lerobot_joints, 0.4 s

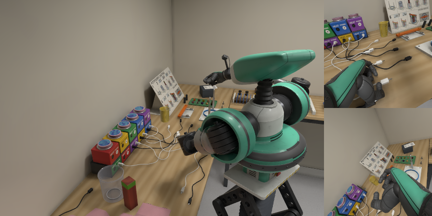R joints 61 78 -48 120 59 -49 115, 552 -243 361, 51 72 -47, 76 -63 -17, 16, tips 17 25 107, 17 69 108, 7 44 74, -10 40 66, -21 39 60. L joints 56 -7 -89 70 10 -76 126, 479 -195 16, 22 -40 -89, -87 -49 1, 10, tips 18 -29 106, 18 -65 107, 6 -43 73, -10 -40 65, -21 -39 59. Torso joints 345. Base. Camera -451 842 895, 72 -54 -43, -62 -79 -4
{"right_j1.pos": 60.7, "right_j2.pos": 77.6, "right_j3.pos": -47.6, "right_j4.pos": 119.5, "right_j5.pos": 58.5, "right_j6.pos": -49.0, "right_j7.pos": 115.5, "right_grip.pos": 17, "right_thumb_x.pos": 17.4, "right_thumb_y.pos": 25.3, "right_thumb_z.pos": 106.6, "right_index_x.pos": 17.2, "right_index_y.pos": 68.5, "right_index_z.pos": 107.8, "right_middle_x.pos": 6.6, "right_middle_y.pos": 43.9, "right_middle_z.pos": 74.3, "right_ring_x.pos": -9.9, "right_ring_y.pos": 40.2, "right_ring_z.pos": 66.1, "right_little_x.pos": -21.4, "right_little_y.pos": 39.3, "right_little_z.pos": 59.9, "left_j1.pos": 56.2, "left_j2.pos": -7.1, "left_j3.pos": -89.2, "left_j4.pos": 69.7, "left_j5.pos": 9.8, "left_j6.pos": -75.7, "left_j7.pos": 126.3, "left_grip.pos": 10, "left_thumb_x.pos": 17.6, "left_thumb_y.pos": -29.4, "left_thumb_z.pos": 105.7, "left_index_x.pos": 17.6, "left_index_y.pos": -65.3, "left_index_z.pos": 106.8, "left_middle_x.pos": 6.2, "left_middle_y.pos": -43.3, "left_middle_z.pos": 73.4, "left_ring_x.pos": -9.7, "left_ring_y.pos": -39.9, "left_ring_z.pos": 65.5, "left_little_x.pos": -21.2, "left_little_y.pos": -39.0, "left_little_z.pos": 59.0, "t1.pos": 345.5, "forward.pos": 0.0, "left.pos": 0.0, "turn_left.pos": 0.0}

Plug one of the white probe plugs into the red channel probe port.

{"right_j1.pos": 60.7, "right_j2.pos": 77.6, "right_j3.pos": -47.6, "right_j4.pos": 119.5, "right_j5.pos": 58.5, "right_j6.pos": -49.0, "right_j7.pos": 115.4, "right_grip.pos": 17, "right_thumb_x.pos": 17.4, "right_thumb_y.pos": 25.1, "right_thumb_z.pos": 106.6, "right_index_x.pos": 17.3, "right_index_y.pos": 68.6, "right_index_z.pos": 107.7, "right_middle_x.pos": 6.6, "right_middle_y.pos": 44.0, "right_middle_z.pos": 74.4, "right_ring_x.pos": -9.9, "right_ring_y.pos": 40.2, "right_ring_z.pos": 66.2, "right_little_x.pos": -21.2, "right_little_y.pos": 39.3, "right_little_z.pos": 60.0, "left_j1.pos": 55.4, "left_j2.pos": -7.5, "left_j3.pos": -89.6, "left_j4.pos": 68.2, "left_j5.pos": 9.1, "left_j6.pos": -74.6, "left_j7.pos": 126.7, "left_grip.pos": 9, "left_thumb_x.pos": 17.6, "left_thumb_y.pos": -29.2, "left_thumb_z.pos": 106.6, "left_index_x.pos": 18.0, "left_index_y.pos": -64.5, "left_index_z.pos": 108.0, "left_middle_x.pos": 6.2, "left_middle_y.pos": -43.2, "left_middle_z.pos": 74.6, "left_ring_x.pos": -9.7, "left_ring_y.pos": -40.2, "left_ring_z.pos": 66.5, "left_little_x.pos": -21.2, "left_little_y.pos": -39.1, "left_little_z.pos": 58.9, "t1.pos": 345.5, "forward.pos": -0.1, "left.pos": -0.1, "turn_left.pos": 0.0}
